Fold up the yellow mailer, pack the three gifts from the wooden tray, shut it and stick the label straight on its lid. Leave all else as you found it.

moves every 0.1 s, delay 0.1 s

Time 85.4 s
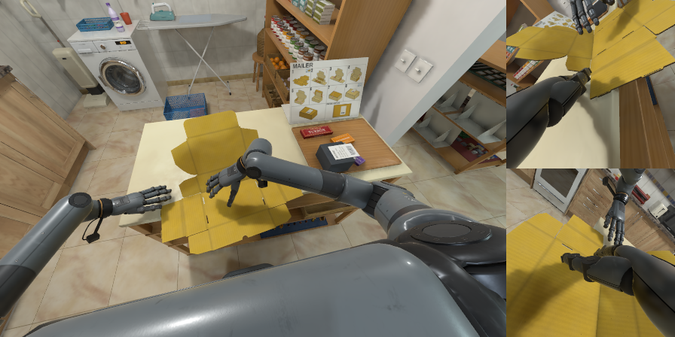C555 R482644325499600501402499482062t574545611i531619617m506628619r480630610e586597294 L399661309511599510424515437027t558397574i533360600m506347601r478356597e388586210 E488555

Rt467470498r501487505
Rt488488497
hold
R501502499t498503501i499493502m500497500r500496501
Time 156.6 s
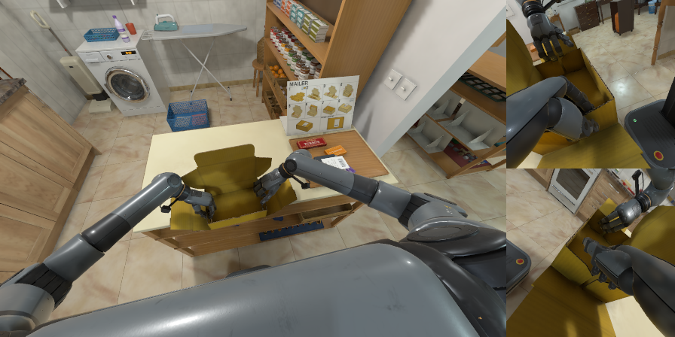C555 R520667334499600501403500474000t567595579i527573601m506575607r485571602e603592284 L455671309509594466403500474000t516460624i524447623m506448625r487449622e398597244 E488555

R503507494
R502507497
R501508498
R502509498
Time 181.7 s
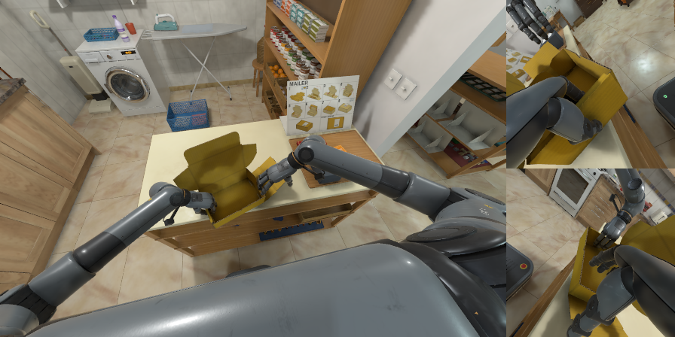C555 R525647331500600501403500474096t517487622i529606623m506607625r482607621e612582282 L454674315500600500403500474003t522462623i525441625m506445625r487451618e396597235 E488555

L499503498500507500500
L499503498500508500500
L500503498500509500500
L500503498499509500500m500508496
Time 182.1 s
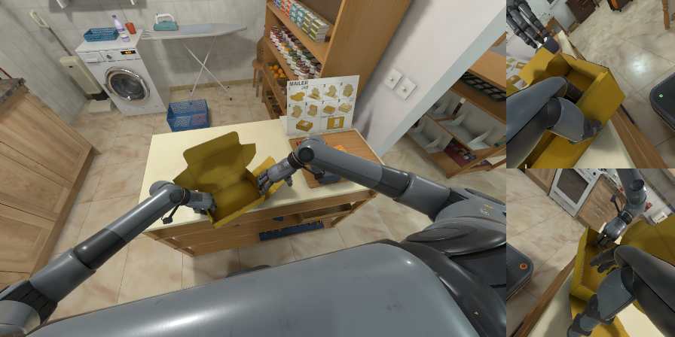C555 R525647331500600500403500474096t517487622i529606623m506607625r482607621e612582281 L454674314500600500402500482003t522462623i525440625m506446625r487453617e395596237 E488555

L500503497499509500500m500508496r500504498
L500503497500509500500m500508496r500502499
L501504497500509500500m500509496
L501504497500509500500i499511496
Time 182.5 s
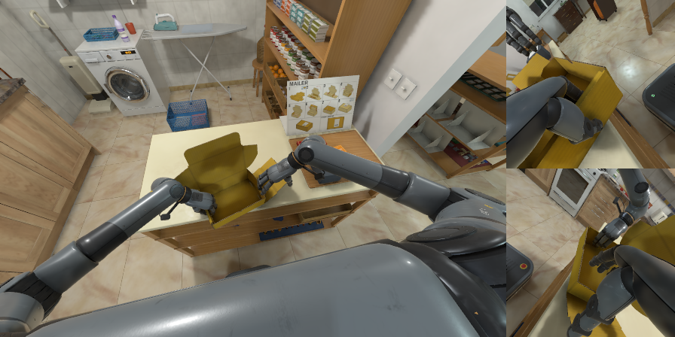C555 R525647331500600500403500474096t517487622i529606623m506607625r482607621e612582281 L454674314500600500400500495002t523462623i525439626m506447624r488455616e396596240 E488555

L501503497499509500500t498481492
hold
hold
Lr499489506
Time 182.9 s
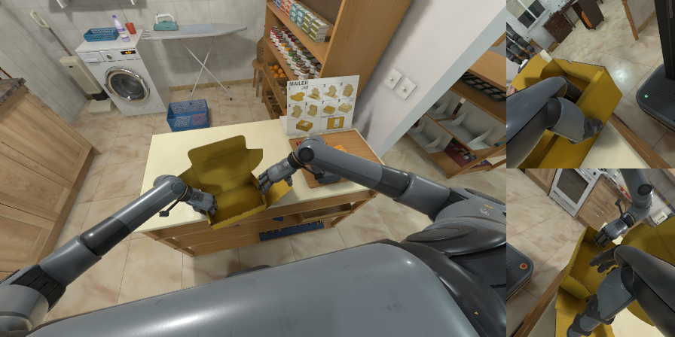C555 R525647331500600500403500474096t517487622i529606623m506607625r482607621e612582281 L454674314500600500400500506002t523462623i525439625m506448625r488456615e396596243 E488555

Lm500509495r499486507
Lm500510495r499485506
Lr499488502
hold
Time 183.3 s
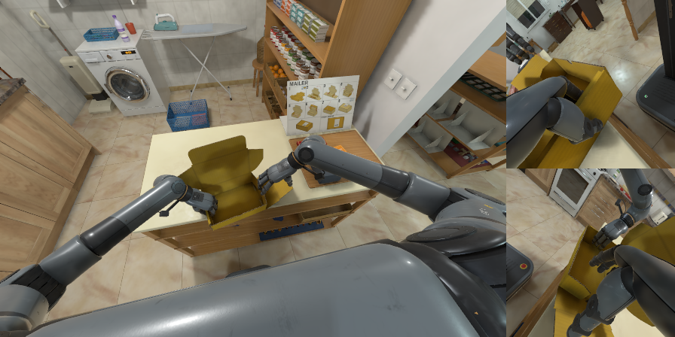C555 R525647331500600500403500474096t517487622i529606623m506607625r482607621e612582281 L454674314500600500400500506002t523461623i525439625m506448625r486442622e396596243 E488555

Lr500497500
hold
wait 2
R500500499 L501504497 B501500500
R501500497 L501504495 B503500500
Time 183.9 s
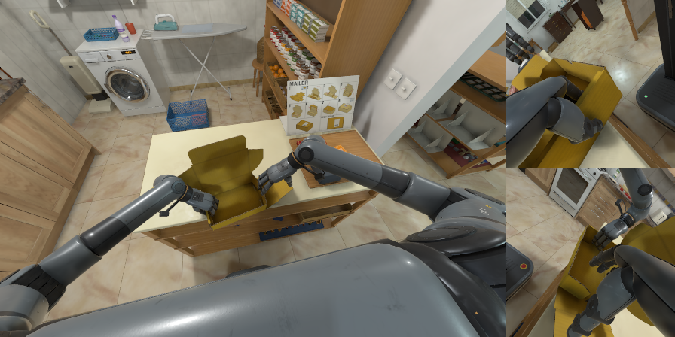C555 R525647331500600500403500474096t517487622i529606623m506607625r482607621e612582281 L454674314500600500400500506002t523461623i525439625m506448625r486436623e396596243 E488555

R502500494 L502504491 B507500500
R502500491 L503504489 B510500500
R502501489 L503504487 B512500500
R502501489 L503504486 B513500500
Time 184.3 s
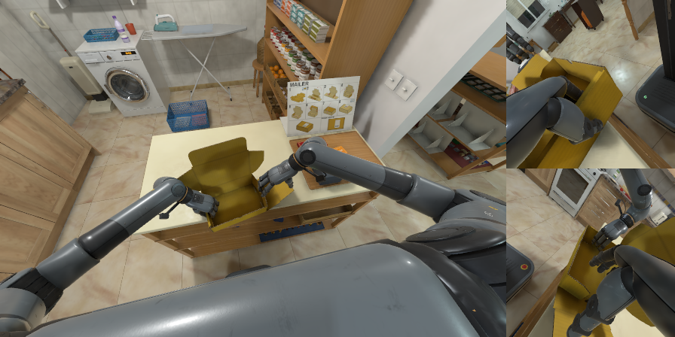C555 R526647328500600501403500474096t517487622i529606623m506607625r482607621e614581280 L455674312500600500400500506002t523462623i525439625m506448625r486436623e396596242 E488555

R502500489 L503504487 B513500499
R502500490 L502504488 B511500499
R502501491 L502504490 B509500500
R502501494 L502504494 B506500500
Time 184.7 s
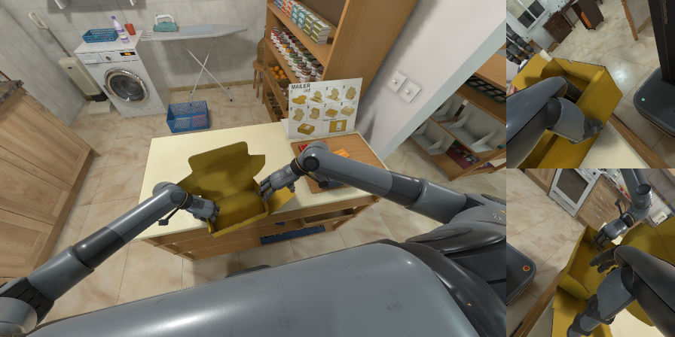C555 R527647323500600501403500475096t517487622i529606623m506607625r482607621e616579277 L456674306500600500400500506002t523461623i525439625m506448625r486436623e394595237 E488555

L501504497
R500500500
hold
hold
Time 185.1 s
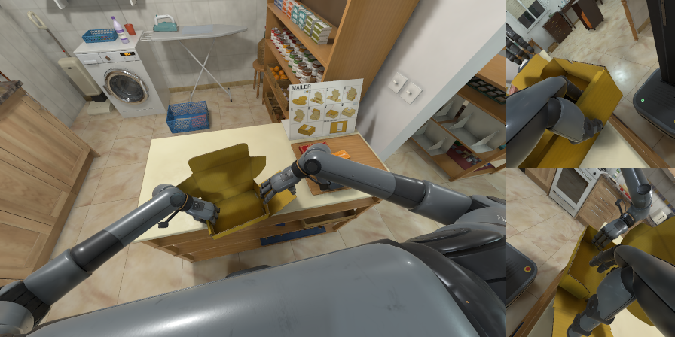C555 R528647322500600501403500475096t517487622i529606623m506607625r482607621e617579276 L456674305500600500400500506002t523462623i525439625m506448625r486436623e394595236 E488555

hold
R516498519498498506500t500502501i499494502m500498500r500498500 L500500501500500500500
R533496536496496512500t500507502i499487502m500492500r501493500
R539496542495496514500t500512502i499484501m500489500r501489500
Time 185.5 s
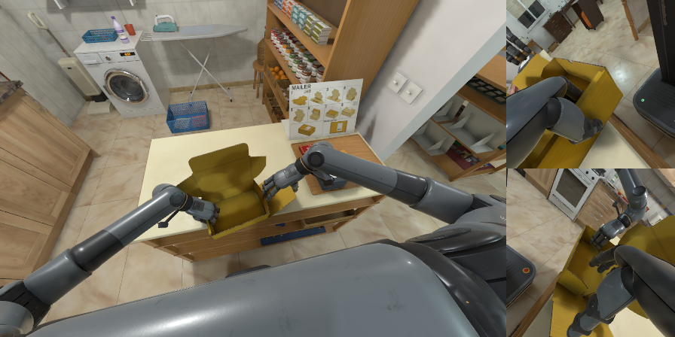C555 R532646327494600499404494473096t517488622i529603624m506605625r482605621e617578276 L456674305500600500400500506002t523462623i525439625m506448625r486436623e394595237 E488555

R539498540495496514500t500513501m500489500r501489500
R540504533495496515500i499491499m500489499r501489500
R540511525495496516500i500496500m500489500r501489500
R537518519495496515500i500496500m500495500r500496500
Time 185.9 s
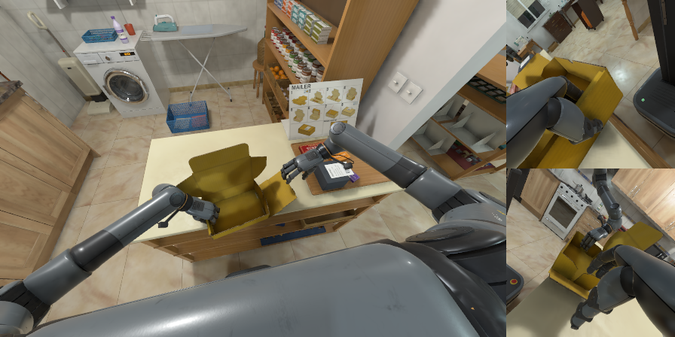C555 R548647342471595489410469468069t517503626i527586625m506591624r484590621e613581280 L456674305500600500400500506002t523462623i525439625m506447625r486436623e394595236 E488555

R532524514495496514500t499503498m500495500r500496500
R522530508495497513500t499499500i500497500m500498500
R513534504496499511500t500499500i500499500m500499500r500500499
R506525501497499506500t500504500m500499500r500499500
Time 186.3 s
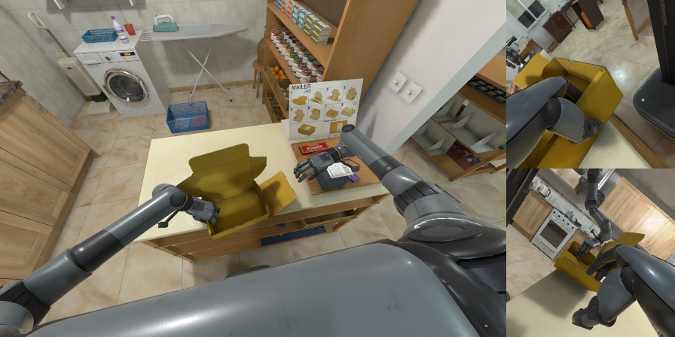C555 R559657347451585480422447467064t517504624i527583625m506585625r484585621e601589289 L456674305500600500400500506002t523462623i525439625m506448625r486436623e394595236 E488555

R502511499t500503500i500501500r500499500
Rt500504500
Rt500504500i500498500m500498500
R500500500t500499500i500501500m500501500
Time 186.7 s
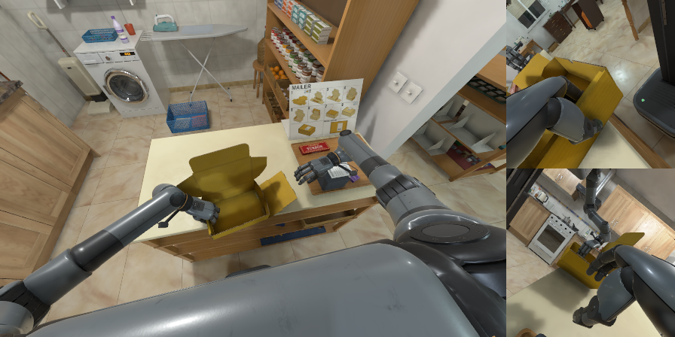C555 R560661347448583478424444468060t517507624i527584625m506584625r484584621e594591295 L456674305500600500400500506002t523462623i525439625m506447625r486436623e394595236 E488555

R491503495500501500500t500501500i500499500m500499500 L500502500
R479505488499501501500i500501500m500501500 L500503500
R474502485 L500504499
R476495488500500501500e511503485 L500505500
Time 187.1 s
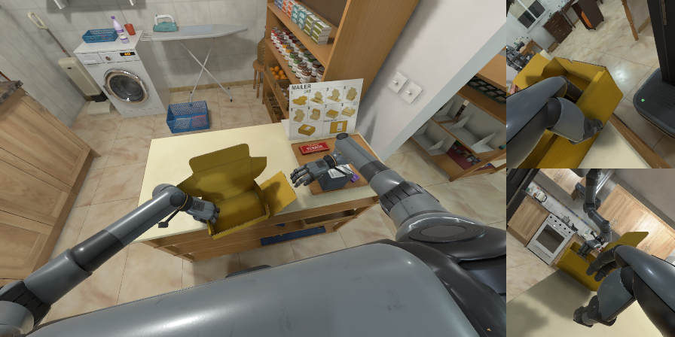C555 R554663343448582478424443469059t517508624i527583625m506584625r484584621e596593291 L456674305500600500400500506002t523462623i525439625m506448625r486436623e394595236 E488555

R478490491
R477487492500500499500
R475488491500500498500
R473489490501500498500 L499505500
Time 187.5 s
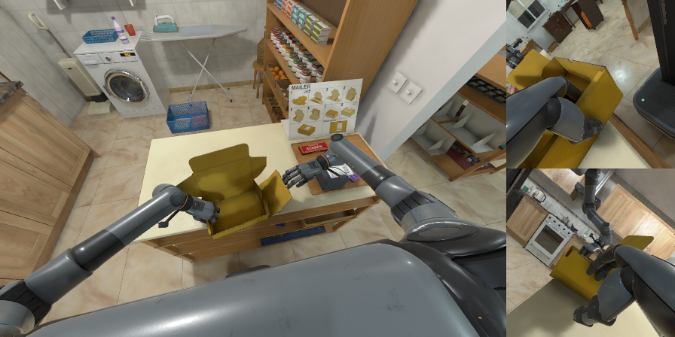C555 R545658339448583479424444469059t517509624i527584625m506585624r484584621e600593285 L456674305500600500400500506002t523462623i525439625m506448625r486436623e394595237 E488555

R473491491501500497500
R474493491501500496500m500498500
R473494490501500496500e506497495
R474493491501500496500
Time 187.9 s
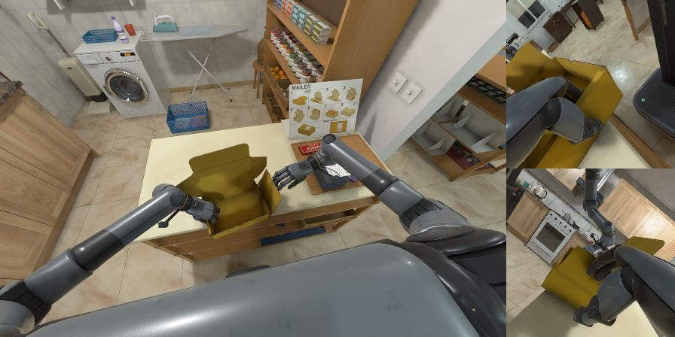C555 R534653335452585480421448468059t517509624i527584625m506584624r484584621e604593281 L456674305501600500400501506002t523462623i525439625m506448625r486436623e394595237 E488555

R482495494
R492498498
hold
hold
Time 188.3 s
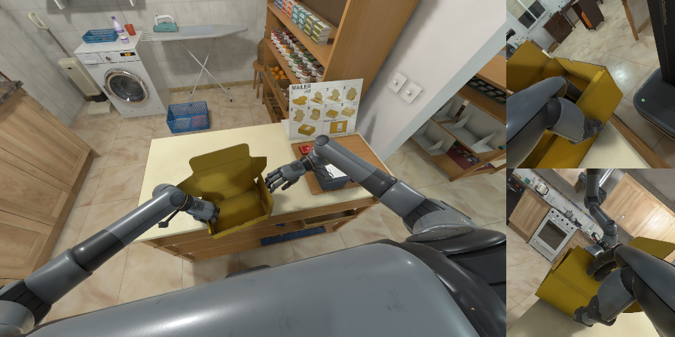C555 R527652332454587481420450467058t517509624i527584625m506583624r484584621e605592280 L456674305501600500400501506002t523462623i525439625m506448625r486436623e394595237 E488555

Rm500501500
hold
hold
R499500502
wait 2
R487503496501501498500
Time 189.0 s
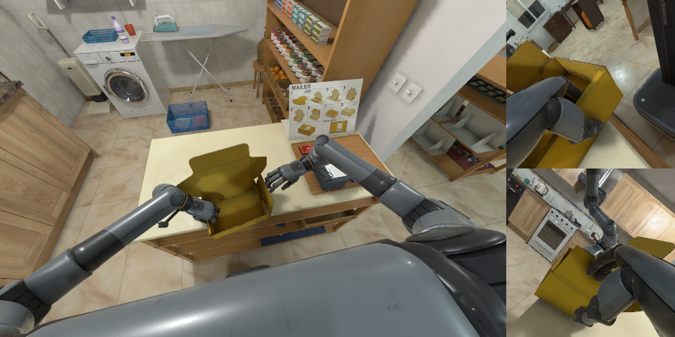C555 R527652333454587481420450467059t517509624i527584625m506584624r484584621e605592280 L456674305501600500400501506002t523462623i525439625m506448625r486436623e394595237 E488555

R474505491502501496500
R470507488502500495500
R471509489502500494500
R474514491503500493500
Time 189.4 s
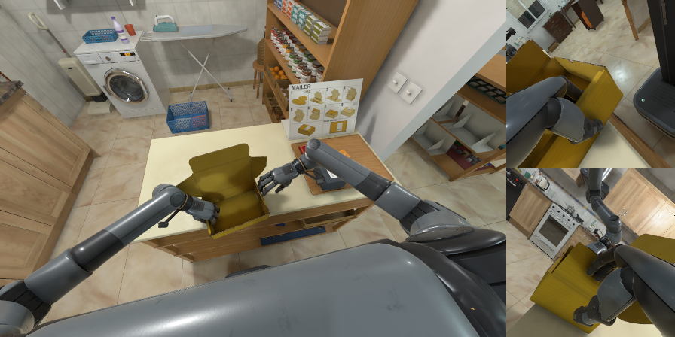C555 R519654329458589483417455467059t517509624i527583625m506584624r484584621e604594280 L456674305501600500400501506002t523462623i525439625m506448625r486436623e394595237 E488555

R477516492503500492500
R485511495i500504500
hold
Rm500501501
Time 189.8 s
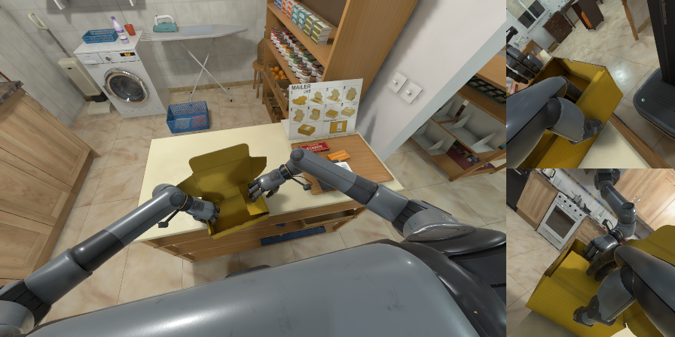C555 R510659326467593486413464465058t517509624i527583625m506584624r484584621e601596281 L456674305501600500400501506002t523462623i525439625m506448625r486436623e394595237 E488555

R500501501i500499500
R499502501501500499500i500499500
R498505501501500497500
R497508500502500495500
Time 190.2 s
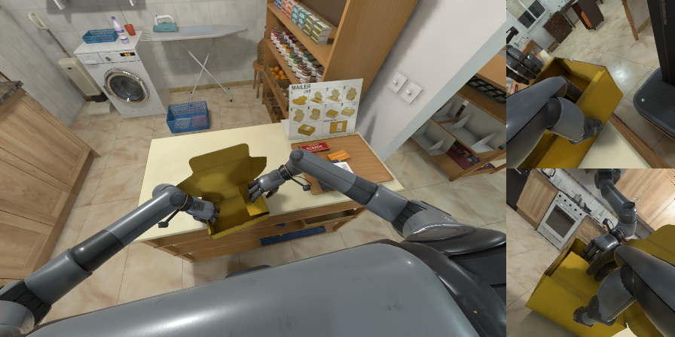C555 R510659325467593487413464465059t517509624i527584625m506584625r484584621e601596281 L456674305500600500400500506002t523462623i525439625m506448625r486436623e394595237 E488555

R496510500502500494500m500501500
R497510500502500494500e499497506
R498510501502500493500
R499510501503500492500
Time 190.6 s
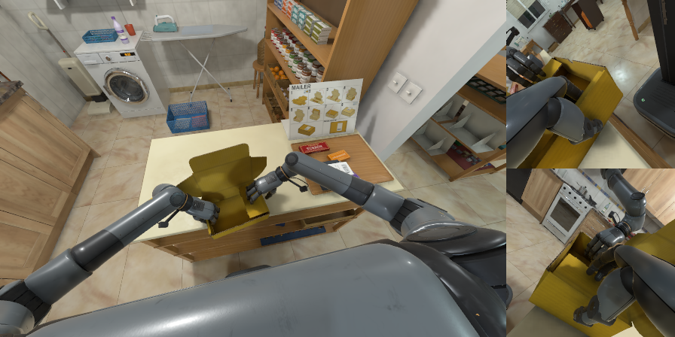C555 R509663325474596490411472464059t517509624i527584625m506584624r484584621e600596283 L456674305501600500400501506002t523462623i525439625m506448625r486436623e394595237 E488555

R499507501
Rm500500501
hold
hold
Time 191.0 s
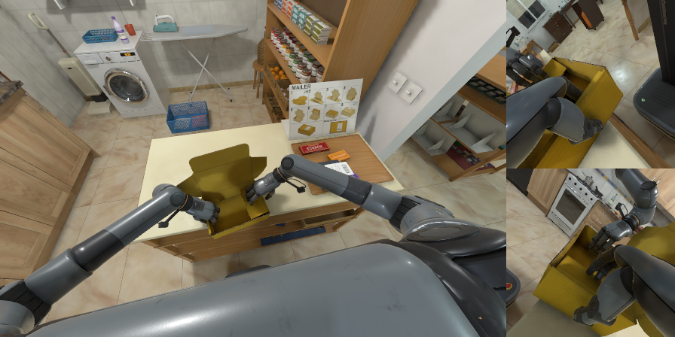C555 R509666326481598492409479463060t517509624i527584625m506585625r484584621e600595284 L456674305501600500400501506002t523462623i525439625m506448625r486436623e394595237 E488555

R502506501502500494500t500504500r500495500
R504511502504500489500
R504511502504500488500m500500499r500495500
R504509502504501489500t500504499r500499500
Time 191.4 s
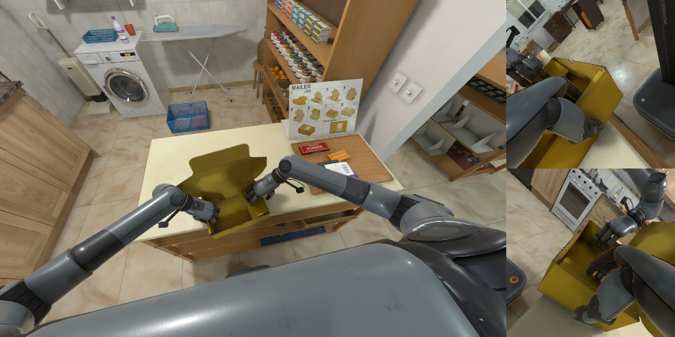C555 R510668326489599496408488463057t517511624i527584624m506586625r484581621e599595285 L456674305501600500400501506002t523462623i525439625m506448625r486436623e394595237 E488555

R504508502503501492500t500504500r500501500
R503507502501500496500t500504500r500501500
R501506501t500504500
R500505501500500499500
